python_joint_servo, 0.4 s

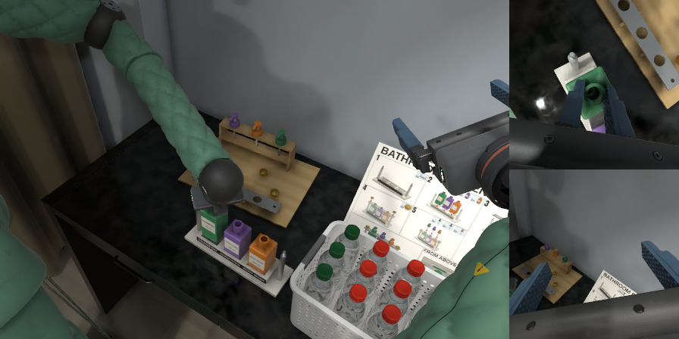R joints 1 36 40 126 -84 78 -55, 582 -510 630, 71 67 -21, 68 -59 43, 110. L joints 65 7 -108 103 51 -103 -20, 542 -122 163, 25 39 -88, 84 -54 0, 23. Torso joints 909. Base. Camera 129 -574 896, 55 44 -71, 66 -75 5
right.servo_j([0.022, 0.622, 0.699, 2.207, -1.466, 1.360, -0.961])
right.gripper.move(0.110)
left.servo_j([1.140, 0.128, -1.886, 1.791, 0.887, -1.792, -0.341])
left.gripper.move(0.023)
torso.move(0.909)
base.move(0.000, 0.000, 0.000)

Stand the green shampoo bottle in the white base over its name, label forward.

right.servo_j([0.021, 0.622, 0.700, 2.205, -1.465, 1.360, -0.963])
left.servo_j([1.139, 0.125, -1.887, 1.787, 0.888, -1.791, -0.344])
left.gripper.move(0.000)
